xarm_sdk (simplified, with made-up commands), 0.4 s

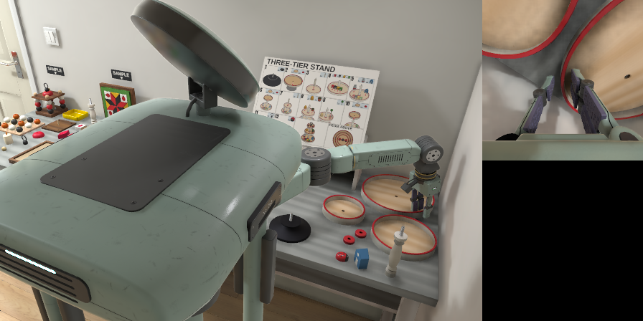R 804 -467 33, 15 -15 -98, 71 71 0, 29. Base. Camera -429 -346 816, 79 36 -49, 42 -91 1
arm.set_servo_cartesian([803.8, -466.5, 33.2, -180.0, 12.0, 135.0])
arm.set_gripper_position(209)
base.move(0.0, 0.0, 0.0)

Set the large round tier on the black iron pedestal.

arm.set_servo_cartesian([804.2, -467.1, 31.2, -180.0, 12.1, 135.1])
arm.set_gripper_position(3)
